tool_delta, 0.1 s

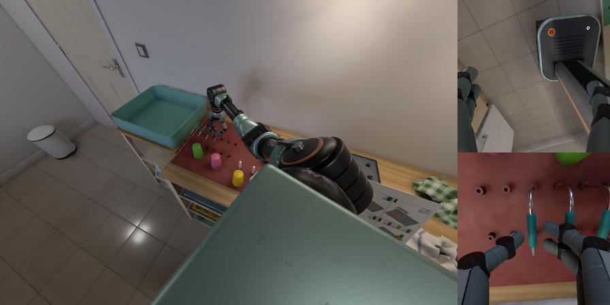R -63 615 650, -4 100 1, -91 -4 41, 22, tips 0 -20 146, 12 19 147, -12 19 147. L -238 734 -217, 6 100 -1, 75 -4 66, 126, tips 0 75 145, 12 -74 147, -12 -74 147. Base. Head -50 51. Camera 1602, 0 78 63, 100 0 0

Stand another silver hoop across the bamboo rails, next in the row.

R500500513500500500501t500500500i500500500m500500500 L500500500 B500500500 E500500
